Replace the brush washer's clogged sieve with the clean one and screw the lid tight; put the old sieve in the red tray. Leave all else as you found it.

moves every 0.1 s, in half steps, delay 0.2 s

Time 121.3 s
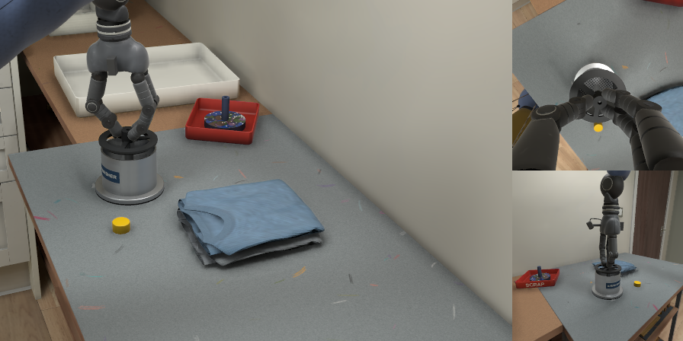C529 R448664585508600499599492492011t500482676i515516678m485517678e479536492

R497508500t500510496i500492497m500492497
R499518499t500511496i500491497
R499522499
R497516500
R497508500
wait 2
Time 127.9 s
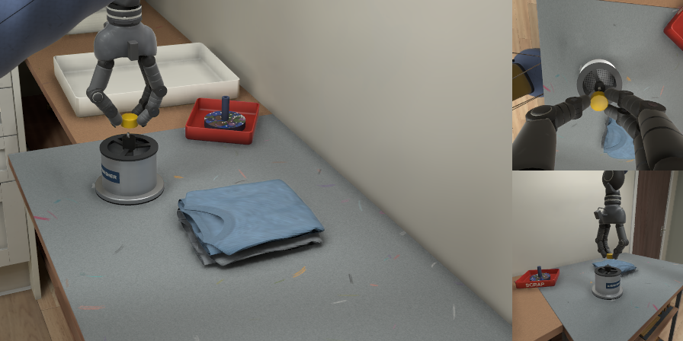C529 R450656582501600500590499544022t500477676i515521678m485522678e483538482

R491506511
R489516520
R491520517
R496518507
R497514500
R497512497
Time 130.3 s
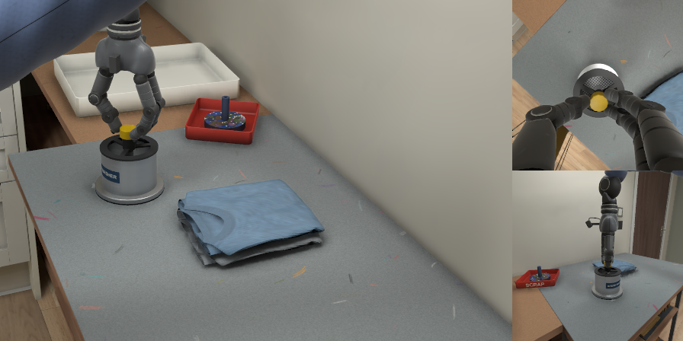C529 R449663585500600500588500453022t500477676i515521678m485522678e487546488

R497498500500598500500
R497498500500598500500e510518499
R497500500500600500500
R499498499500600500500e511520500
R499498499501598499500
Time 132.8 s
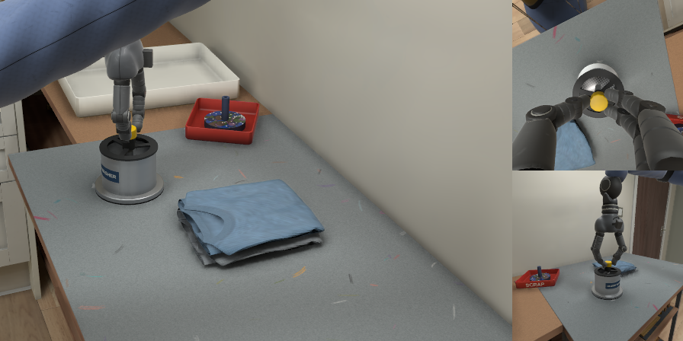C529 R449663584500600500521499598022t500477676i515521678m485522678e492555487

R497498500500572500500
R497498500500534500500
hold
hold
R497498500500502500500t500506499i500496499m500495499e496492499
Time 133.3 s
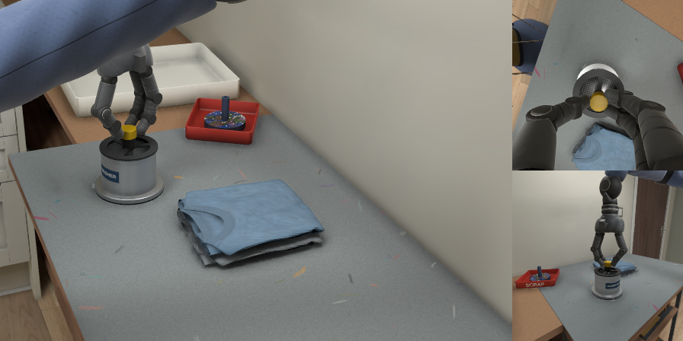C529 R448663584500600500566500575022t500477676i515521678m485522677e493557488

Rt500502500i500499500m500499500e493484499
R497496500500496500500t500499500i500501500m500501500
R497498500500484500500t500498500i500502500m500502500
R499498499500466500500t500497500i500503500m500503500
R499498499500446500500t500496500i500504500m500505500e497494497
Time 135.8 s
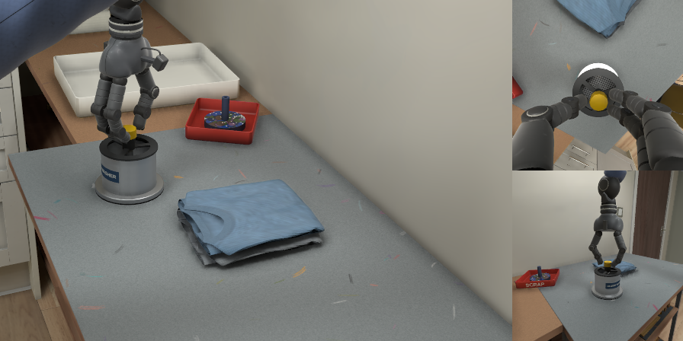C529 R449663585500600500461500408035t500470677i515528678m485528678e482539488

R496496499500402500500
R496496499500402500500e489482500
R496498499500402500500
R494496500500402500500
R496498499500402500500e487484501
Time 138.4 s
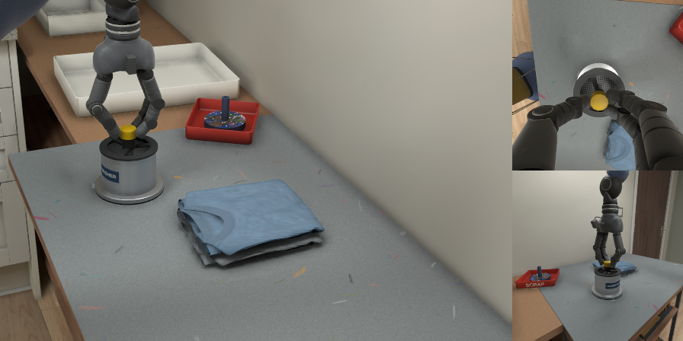C529 R448663584500600500593500536023t500477677i515523679m485523678e473527488

R499500501500596500500t500510496i500491497m500493498e518524502
R499500501500598500500t500510497
R499498501500598500500i500492498
R499500501500598500500e517522500
R499500501500600500500
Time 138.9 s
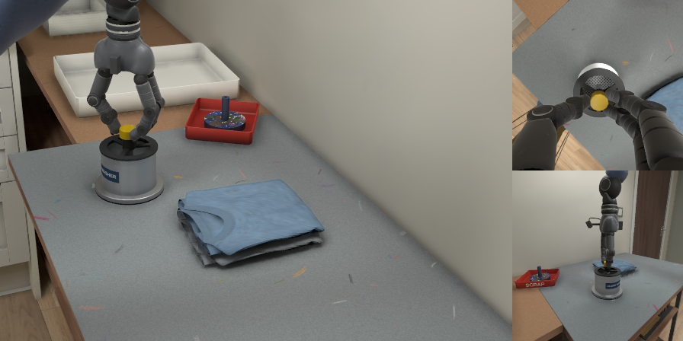C529 R448663585500600501591500459022t500478676i515522678m485522677e478533488

R499498501499600499500
R500500500500598500500e516522501
R500500500500598500500
R500500500500598500500
R500500500500598500500e514522500
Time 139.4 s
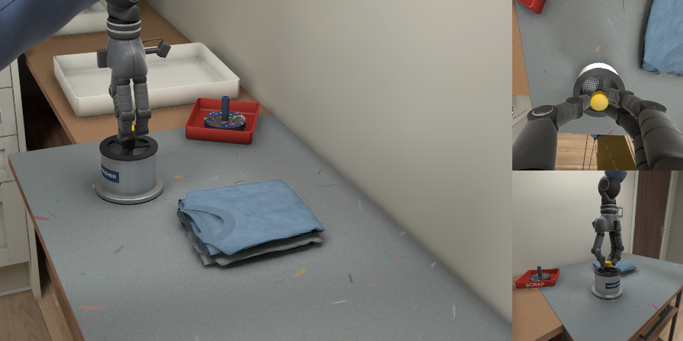C529 R449663585500600501523501403022t500477677i515522678m485522677e482538488

R499500499499600499500
R499500499499598499500
R499500499500598500500e514522497
R499500496500598500500
R499500496500598500500
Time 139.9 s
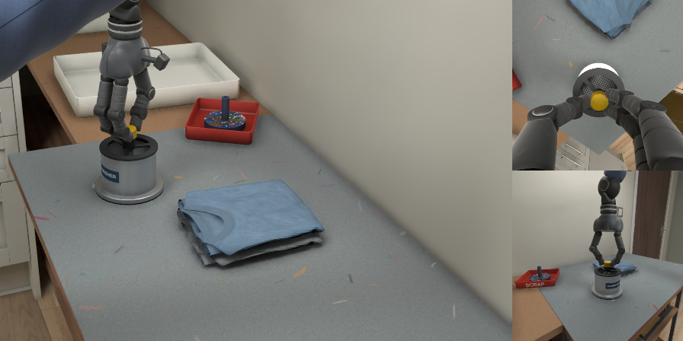C529 R449663585500600500445500416022t500478677i515522678m485522677e484542488

R497500497500598500500e514520497
R497500497500600500500
R497500497500598500500e511518500
R496500499500598500500
R496500499500598500500e511518497
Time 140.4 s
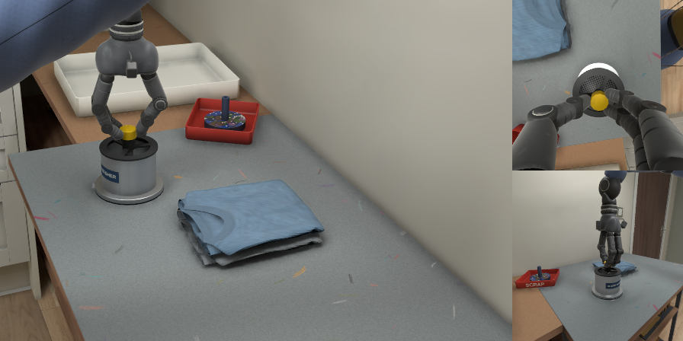C529 R450663585500600501400500501022t500478677i515522678m485522678e488547487

R496500499500598500500
R494500497500598500500
R494500497500600500500e510520501
R494500500500600500500
R494500500500598500500e507516501
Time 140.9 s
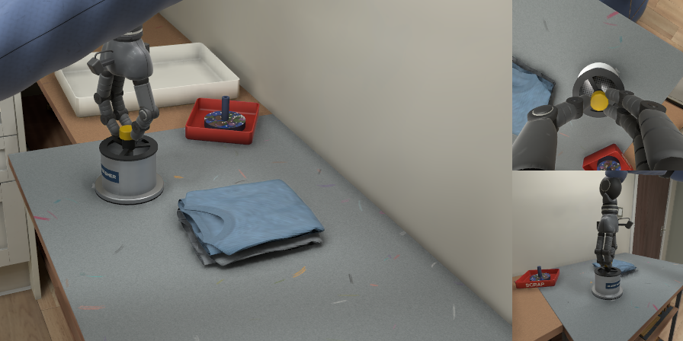C529 R449663584500600501439500579021t500478677i515522678m485522678e490552487

R494500500500598500500
R494500500500598500500e508516503
R493500501500596500500e504506501
R493500501500590500500e484470499
R496500501500576500500e482466498
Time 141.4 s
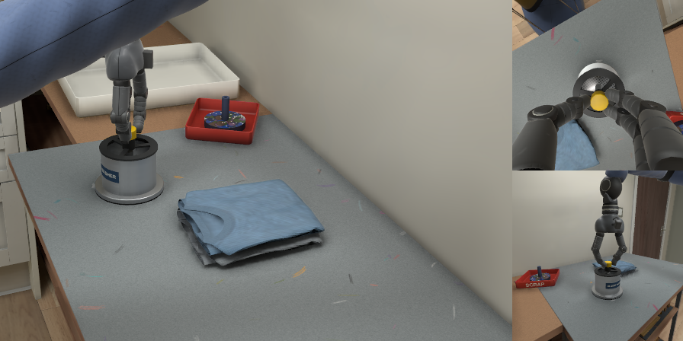C529 R449663584500600500525500597021t500478677i515522678m485522678e492554487

R496498501500544500500
R497500500500516500500
R497500500
hold
Rt500507498i500494499m500496499
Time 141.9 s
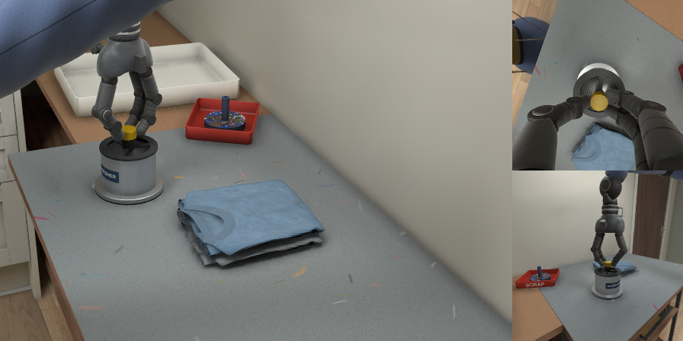C529 R449664584500600500565500576021t500478677i515522678m485522678e489549487

R497498500500500500500t500502500i500498500m500499500
Rt500499500i500501500m500501500
R497498500500494500500t500498500i500502500m500502500
R497498500500480500500t500497500i500504500m500503500
R497498500501450499500t500495500i500505500m500505500e496492496
R497498500501424499500t500494500i500505500m500506500
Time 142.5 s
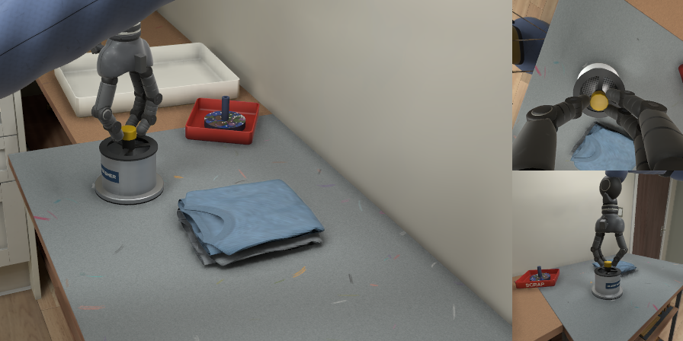C529 R449663584500600500560500580026t500475677i515524679m485524678e489549487

R499496499500410500500m500503500e493488496
R500496500500404500500t500498499
R500494500500402500500i500500499e493486499
R500496500500402500500
R499496501500402500500e492486500
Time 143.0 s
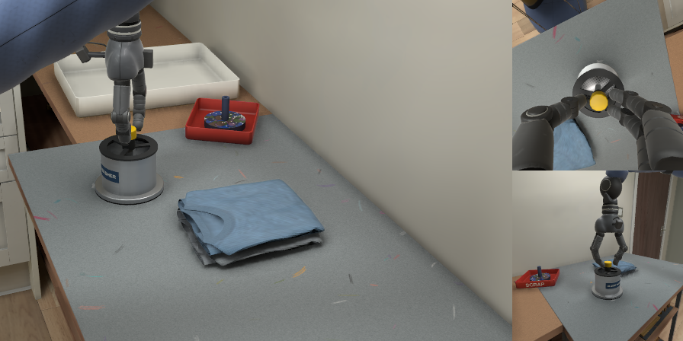C529 R449663584500600501485499599037t500470676i515529678m485529678e487545487

R499498501500402500500
R499498501499402499500e490484501
R499498501499402499500
R499498501500402500500e489484500
R499496501500402500500
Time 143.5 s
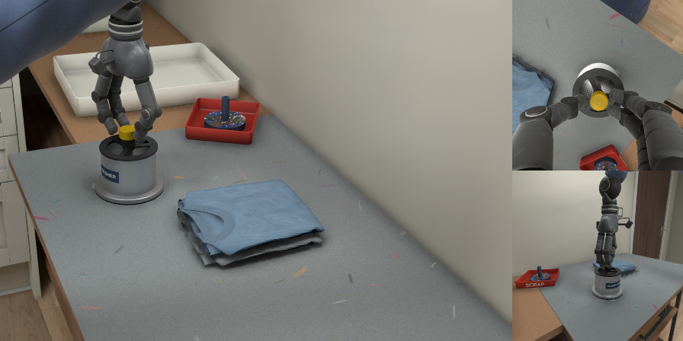C529 R449663584500600500413500549036t500470676i515529678m485529678e484541487

R499496501501402499500
R497498503501400499500e490486501
R496498501500402500500
R496496501500402500500e487482504
R496498501500402500500
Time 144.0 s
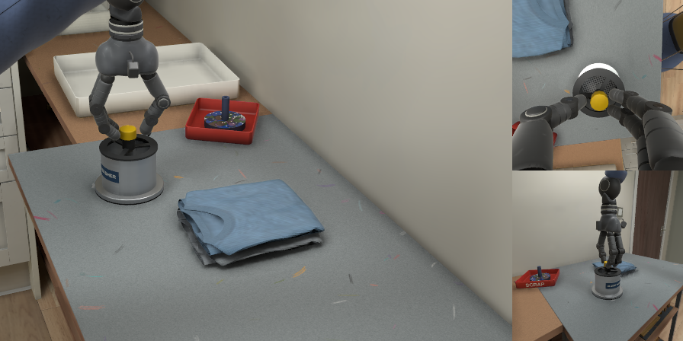C529 R449663585500600500408500462036t500469676i515529678m485529678e480536488

R496498501500402500500e486484503
R496498501500402500500
R496496501501402499500e484482501
R494496500500400500500
R496496499500402500500
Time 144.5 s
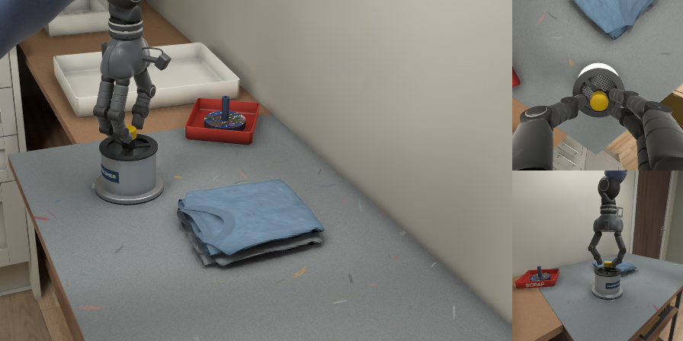C529 R449663585500600500464500407036t500469676i515529678m485529678e477532488

R496498499500402500500e486482503
R496498499500402500500
R494496500500400500500e482480504
R496498499501402499500
R496496499501402499500e482482501
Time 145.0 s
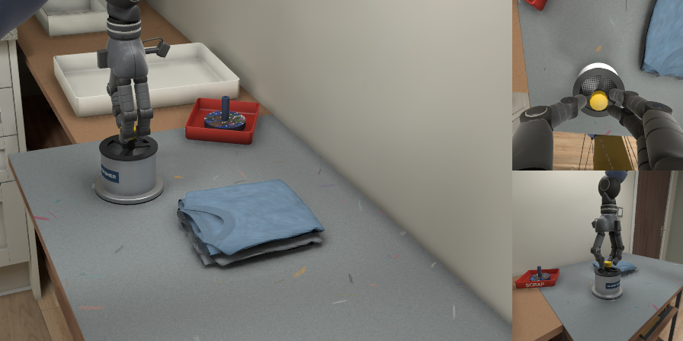C529 R448663585500600500560500420036t500469676i515529678m485529678e471525490

R497498497500400500500
R496496499500402500500e482482504
R497496497500434500500
R497496500500472500500
hold
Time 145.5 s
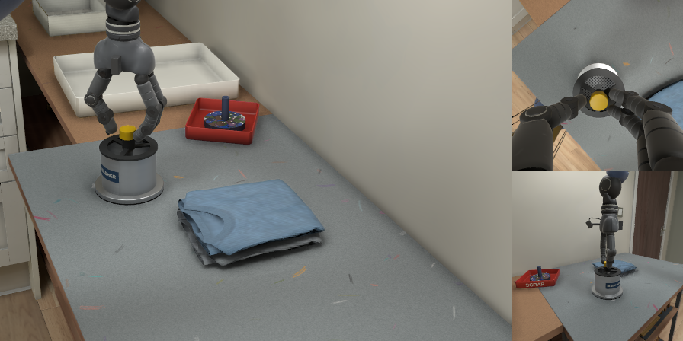C529 R448663585500600501599500486036t500469676i515529678m485529678e467521490

hold
R496498499500504500500t500501500i500499500m500498500e511512500
Rt500504500i500496500m500496500e518520499
R496500499500504500500m500496500e523524497
R497498500500506500500t500504500i500496500m500496500e525528497
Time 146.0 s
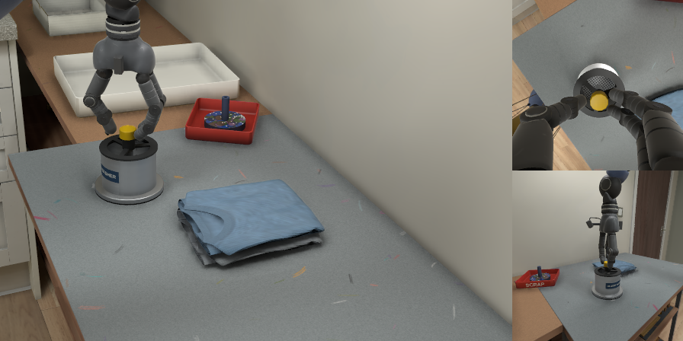C529 R448663585500600500600500491034t500471676i515528678m485527678e468522490

R497498500500518500500t500504500i500496500m500496500e531534497
R497498503500530500500i500496500m500496500
R499500501499544499500t500504500i500501500m500501500
R496500501499556499500t500499500i500501500m500499500
R496500501500574500500t500507498i500495499m500494498
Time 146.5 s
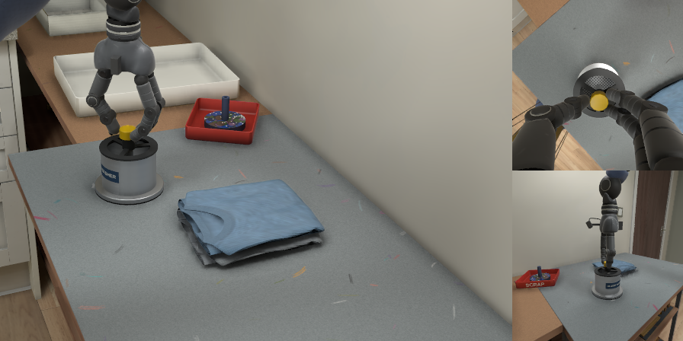C529 R448663585500600500595500469025t500476676i515523678m485523678e473527489

R499500501500590500500t500514494i500487496m500487495
R500500500500596500500t500520492i500483495m500483494e518524499
R499498501500598500500i500485495m500485495
R499498501500598500500
R500498500500600500500e518522499
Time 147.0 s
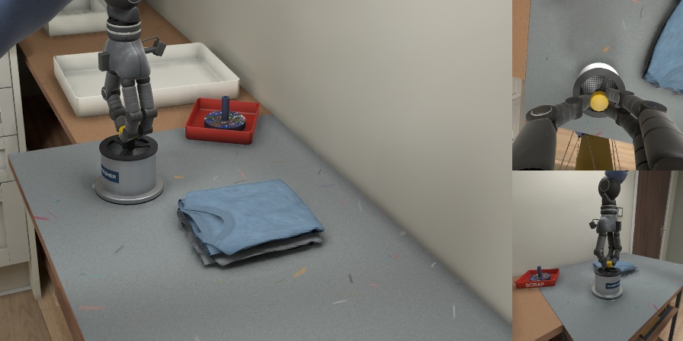C529 R448664585500600500545500411021t500478675i515522677m485521677e477533489

R500498500499600499500
R499498499499598499500
R499498499501598499500e516522496
R499498499501598499500
R499498499500598500500e516522499
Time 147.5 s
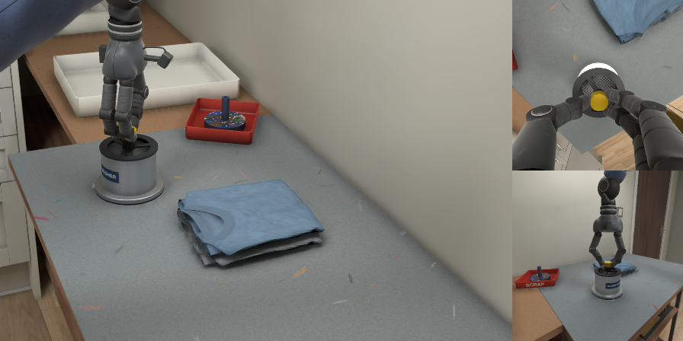C529 R449664585500600500457500410021t500478675i515522677m485521677e482538488

R499498499500598500500
R497498497500598500500e514522497
R497498497500598500500
R497500497500600500500e513520499
R497500497500600500500
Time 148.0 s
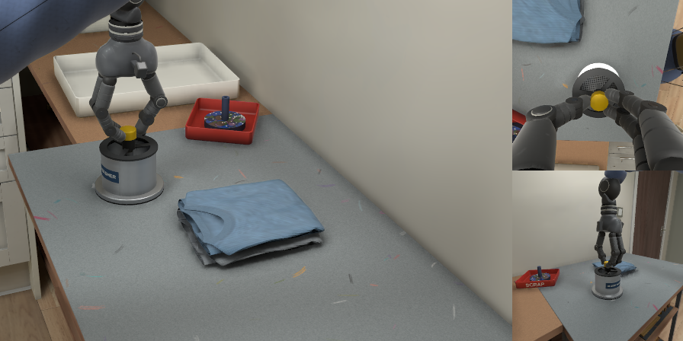C529 R449664585500600500402500478021t500478675i515522677m485521677e485543487

R496500499500598500500
R496502499500598500500e513522501
R496502499500598500500
R493502499499598499500e511520503
R493504499500598500500
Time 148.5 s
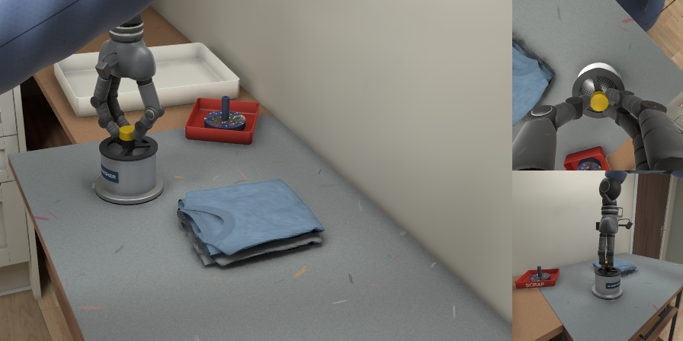C529 R449664584500600500423500564021t500478675i515521677m485521677e488548487

R494504500500598500500e510520501
R496504499500598500500
R494502500500598500500e508518503
R494502500500598500500
R494504500500596500500e494490503
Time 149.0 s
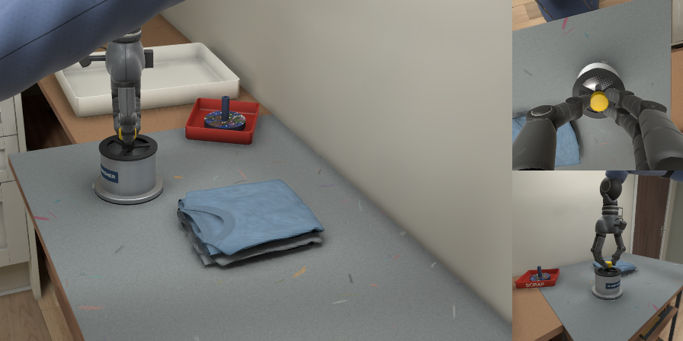C529 R449664584500600500493500600021t500478675i515521677m485521677e490551487

R496504501500592500500e489482503
R496502501500566500500
R496502501500530500500
hold
hold
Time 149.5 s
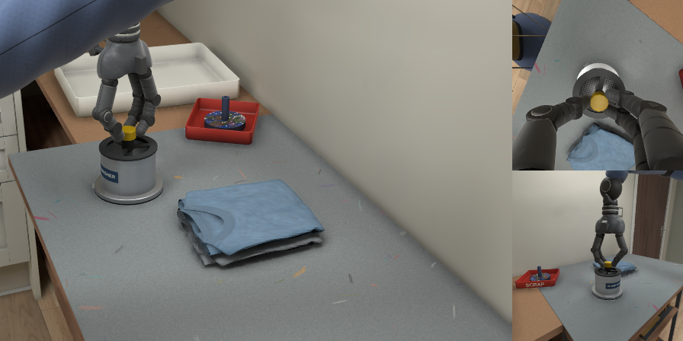C529 R448664584500600500563500578020t500478675i515521677m485521677e489550487

R497500500500500500500t500517493i500487496m500488496
Rt500508497i500494498m500494498
R497500500500494500500t500499500i500501500m500501500
R497498500500482500500t500498500i500502500m500502500
R497498500500460500500t500497500i500503500m500503500e497494500
R497498500500438500500t500497500i500503500m500504500
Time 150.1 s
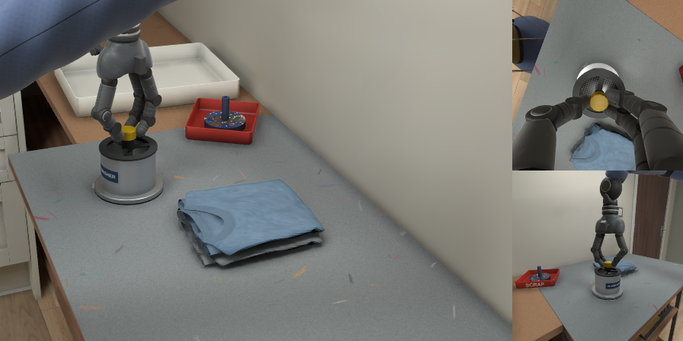C529 R448664584500600500561500579023t500476676i515523677m485522677e489550487

R497496500500420500500t500497500i500503500e494488497
R500496500500408500500t500499500
R500494500500402500500t500499500m500502500e492486497
R500496500500402500500t500498501i500502501
R500494500500402500500m500502501e490484499
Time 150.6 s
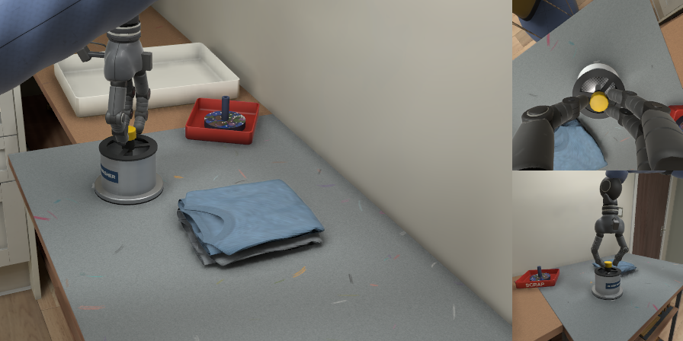C529 R449664584500600500499500600031t500473676i515527677m485526677e487546487

R500496500500402500500t500498501
R499496501500402500500e490484501
R499498501500402500500
R499498501501402499500e490486501
R499498501501400499500
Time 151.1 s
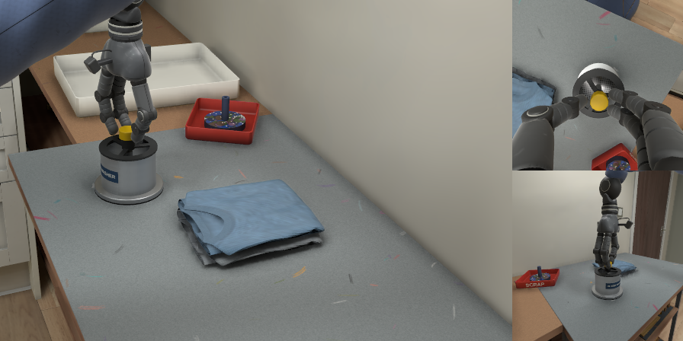C529 R449663584500600500421500561035t500471677i515528678m485528678e484541487

R497496503500400500500e489484503
R497498503500402500500
R497498503500402500500e487484504
R496498501500402500500
R496496501501402499500e486484503
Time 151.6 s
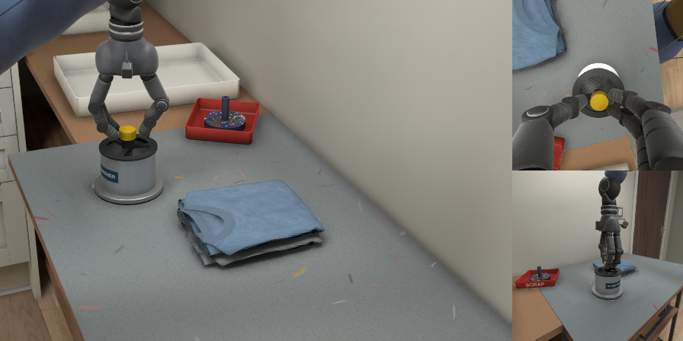C529 R449664585500600500403500475035t500471677i515528678m485528678e481536488

R497496500501402499500
R496498501500402500500e484484504
R496498501500402500500
R496496501500402500500e484482504
R496496499500402500500
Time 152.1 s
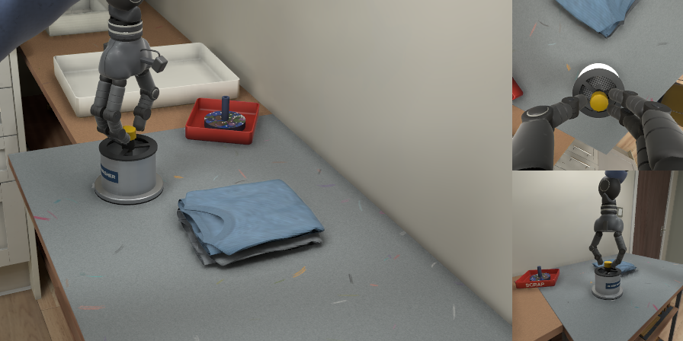C529 R449664585500600500452500412035t500471677i515528678m485528678e477532488

R494498500500402500500e484482504
R494498500500402500500
R494496500500402500500
R496498499500402500500e484482501
R497498497500400500500
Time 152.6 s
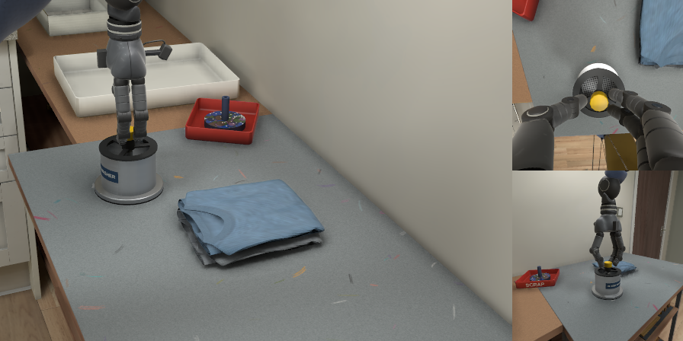C529 R448664585500600500547500412035t500471677i515528678m485528678e472526490

R497496497500400500500e482480501
R496496499500402500500
R497496497500404500500e483482503
R497498497500404500500
R497498497500412500500
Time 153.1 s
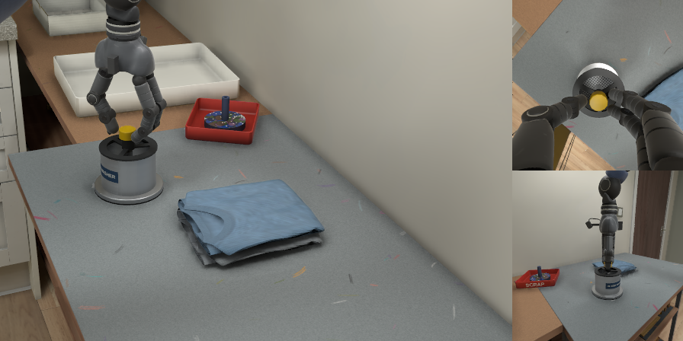C529 R448664585500600500599500483035t500471677i515528678m485528678e466520491

R497498500500428500500e521520493
R499498499500448500500e541538487
R499500499500472500500e537536492
R497496500500490500500
hold
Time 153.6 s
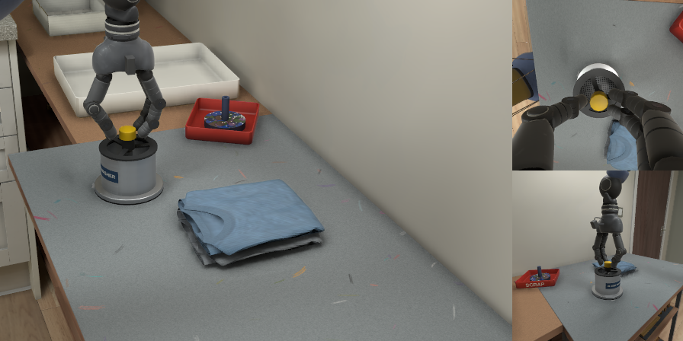C529 R448664584500600500588500547035t500471677i515528678m485528678e469524489

hold
hold
hold
R494496500500502500500t500505500i500495500m500495500e517516497
R494494500500504500500e524522496
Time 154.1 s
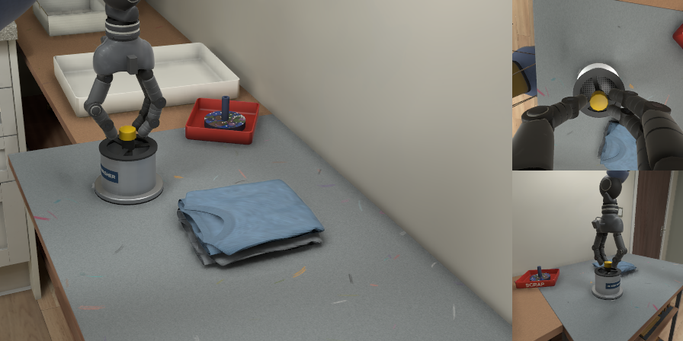C529 R448663584500600500588500548035t500471677i515528678m485528678e470524489

R496496499500506500500t500505500i500494500m500494500e524524496
R496496501t500505500i500494500m500494500e520522497
R497496500500504500500t500505500i500499500m500499500e514518500
R497498500500506500500t500501499i500498499m500498499
R497500500500516500500t500511495i500490496m500489496
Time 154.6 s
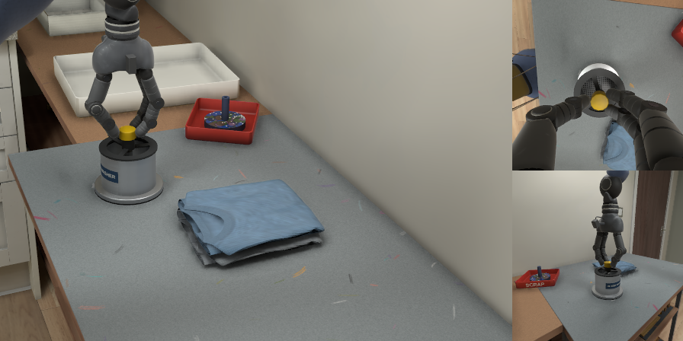C529 R448663584500600500589500545024t500477677i515523679m485524679e474529488

R496504501500528500500t500522490i500481493m500480493
R496506501500536500500t500529486i500475490m500474490
R497508500500540500500t500525488i500479492m500477491
R496508501500550500500t500528487i500477491m500476490
R496508501500560500500e534546503
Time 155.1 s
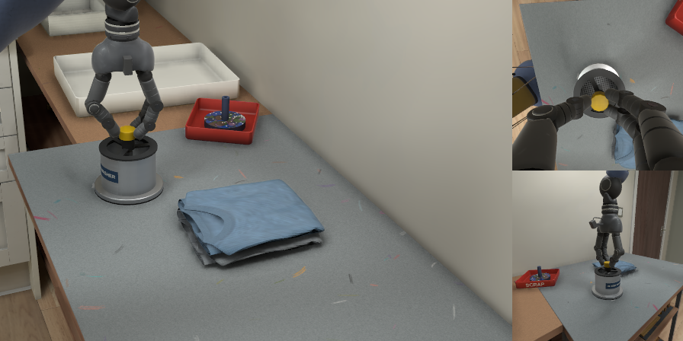C529 R448664585500600500597500525020t500479675i515521677m485522678e476531488

R496510501500576500500e538554502
R497510500500592500500e531544500
R497510500499598501500e521532504
R497510500499600501500e518530504
R497510500500600500500e517528503
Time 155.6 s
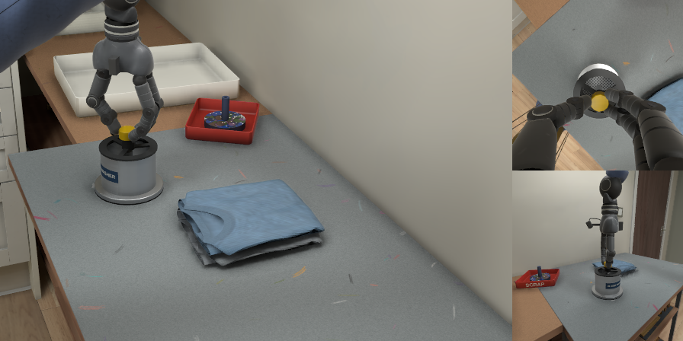C529 R448664585501600501591500459019t500479675i515521677m485522677e482539488

R497510500500600500500e518528502
R497510500500598500500e518528502
R497510500500598500500e518528502
R496510499500600500500e516526501
R496510499500598500500e508512500
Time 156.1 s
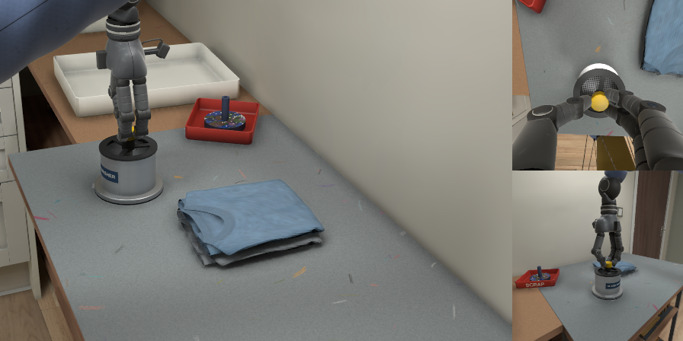C529 R449664585501600500524500403019t500479675i515521677m485522677e485544489

R496510499501594501500e507512499
R496510499500574500500e510514499
R496510499500550500500e508514500
R496510499500526500500e508514500
hold
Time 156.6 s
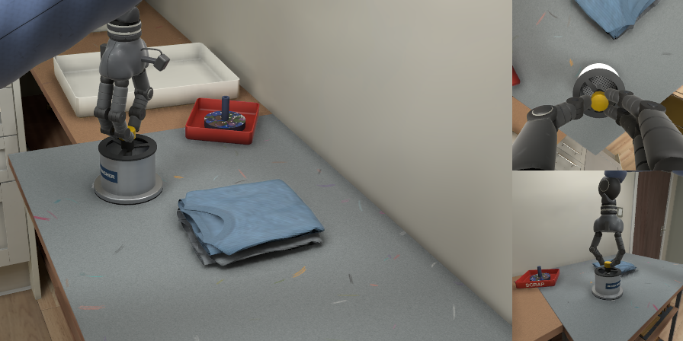C529 R449664585501600500449501414019t500479675i515521677m485522677e486545489

hold
R494512500500516500500
R496512499500534500500
R496512499500562500500e513520499
R496512499500584500500e513522499
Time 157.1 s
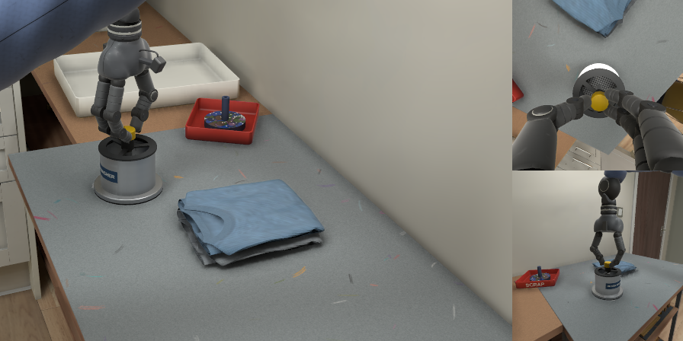C529 R449664585501600500436501423019t500479675i515521677m485522677e487546488

R496512499500576500500e513522499
R496512499500552500500e511520500
R494512500500526500500e508514503
R496512501500510500500
hold
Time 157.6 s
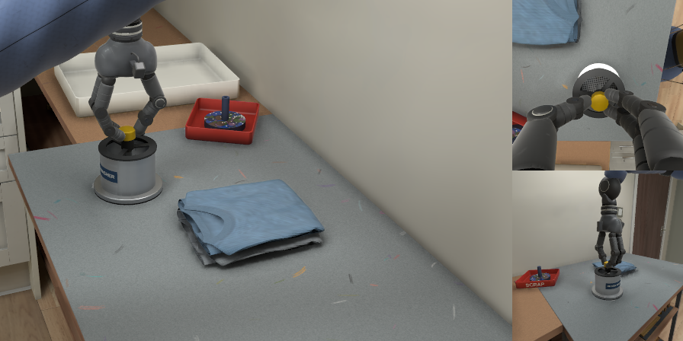C529 R449664585500600500405500469019t500479675i515521677m485521677e488549488

hold
R494512500500516500500
R496512499500534500500
R496514499500562500500
R496512499500584500500e510520501
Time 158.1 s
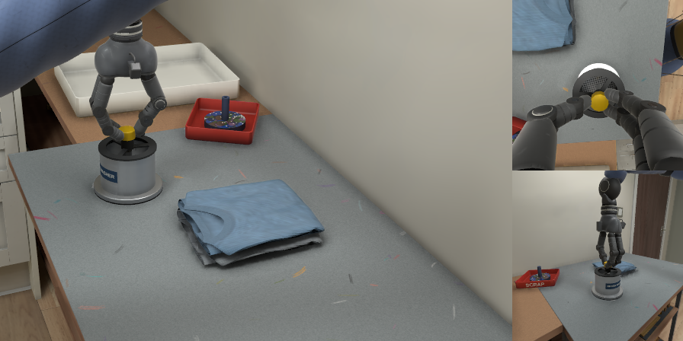C529 R449664585500600500403500475019t500479675i515521677m485521677e489549488

R496512499500576500500e501502499
R496512499500552500500e490484501
R496512501500526500500e492486503
R496512501500510500500
hold
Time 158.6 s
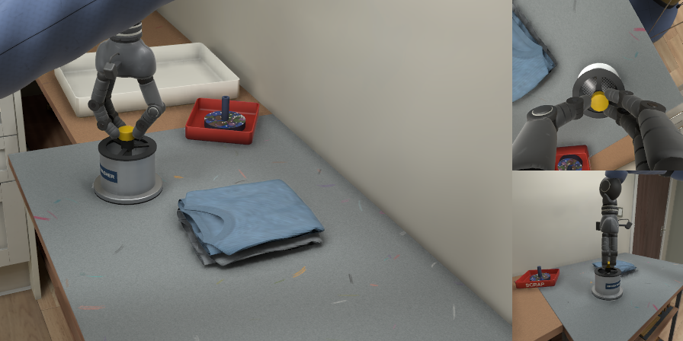C529 R449664584500600501406500534019t500479675i515521677m485522677e488547487

hold
R497512500499516499500
R497512500499536499500
R496512499500564500500e511520500
R496512496500586500500e513522499
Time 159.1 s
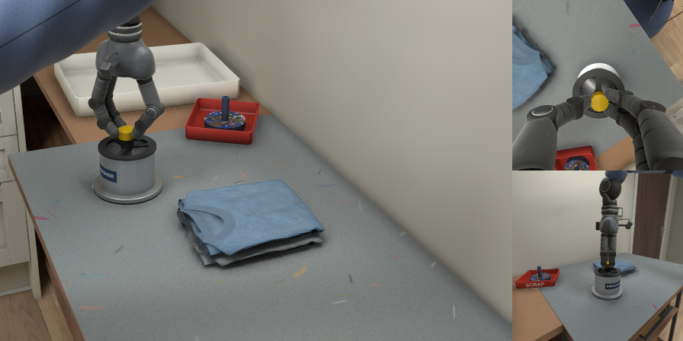C529 R449664585500600500409500542019t500479675i515520677m485522677e488548488

R496512496500578500500e511522500
R497512497499554501500e510518501
R497512497499530501500
hold
R497512497499504499500
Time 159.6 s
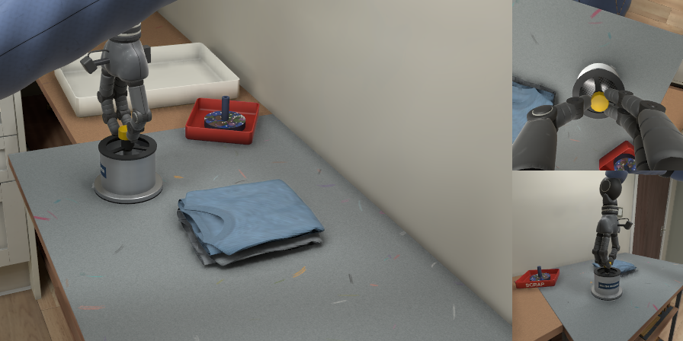C529 R449664585500600501446499584019t500479675i515520677m485522677e490550487

hold
hold
R497508497500500500500
R497502497500496500500
R497500497499490499500
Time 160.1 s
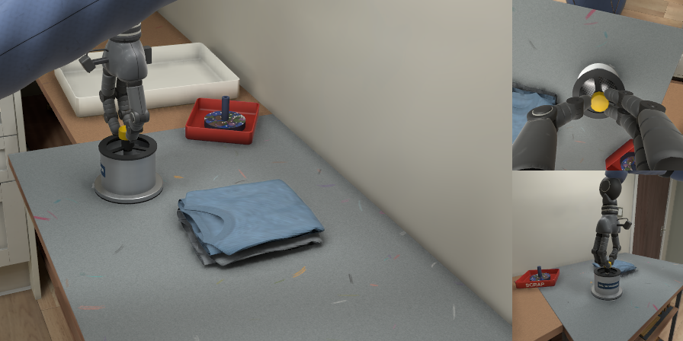C529 R449664584500600501448500585019t500479675i515520677m485522677e489550487

R496498499499484499500
R496498499500476500500
R497498500500466500500
R497498500500442500500e494492500
R499498501499418499500
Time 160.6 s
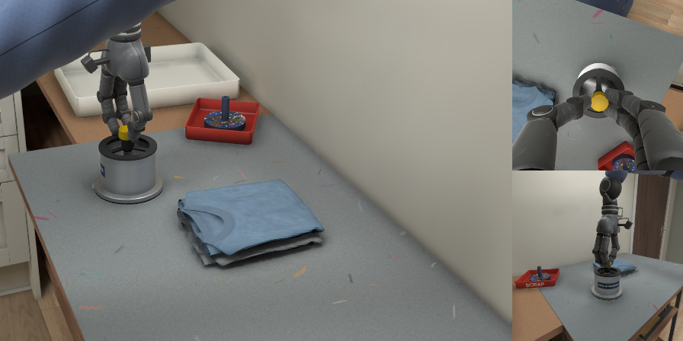C529 R449664584500600501435499576019t500479675i515521677m485522677e489550487

R499498501499418499500
R499498501500438500500e496494501
R497498500500464500500
R497498500500484500500
hold
